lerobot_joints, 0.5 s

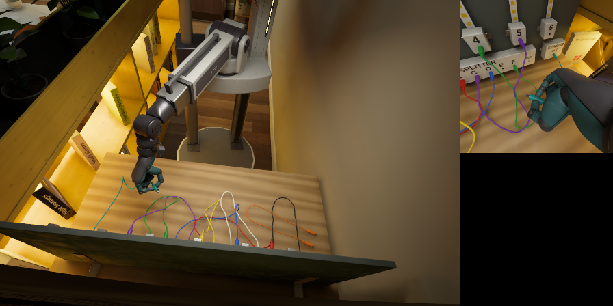R joints 35 84 63 13 -53 30, 619 -305 139, 27 43 -86, 53 -81 -24, 0, tips 18 36 105, 20 56 103, 7 33 70, -8 29 64, -17 31 57. Torso joints 705. Base. Camera 1011 -161 899, -57 15 -81, 12 99 9
{"j1.pos": 34.6, "j2.pos": 84.3, "j3.pos": 62.6, "j4.pos": 13.4, "j5.pos": -52.9, "j6.pos": 29.9, "grip.pos": 0, "thumb_x.pos": 17.8, "thumb_y.pos": 36.3, "thumb_z.pos": 104.7, "index_x.pos": 19.7, "index_y.pos": 56.4, "index_z.pos": 102.7, "middle_x.pos": 6.9, "middle_y.pos": 32.7, "middle_z.pos": 70.1, "ring_x.pos": -7.7, "ring_y.pos": 28.5, "ring_z.pos": 64.3, "little_x.pos": -16.8, "little_y.pos": 30.8, "little_z.pos": 56.7, "t1.pos": 705.0, "forward.pos": 0.0, "left.pos": 0.0, "turn_left.pos": 0.0}

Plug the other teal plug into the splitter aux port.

{"j1.pos": 32.2, "j2.pos": 82.3, "j3.pos": 127.0, "j4.pos": -1.9, "j5.pos": -52.8, "j6.pos": 65.9, "grip.pos": 0, "thumb_x.pos": 19.9, "thumb_y.pos": 52.1, "thumb_z.pos": 93.8, "index_x.pos": 22.2, "index_y.pos": 43.4, "index_z.pos": 93.4, "middle_x.pos": 6.8, "middle_y.pos": 32.7, "middle_z.pos": 70.1, "ring_x.pos": -8.0, "ring_y.pos": 28.9, "ring_z.pos": 63.1, "little_x.pos": -16.3, "little_y.pos": 30.9, "little_z.pos": 57.5, "t1.pos": 705.0, "forward.pos": 0.1, "left.pos": 0.0, "turn_left.pos": 0.0}
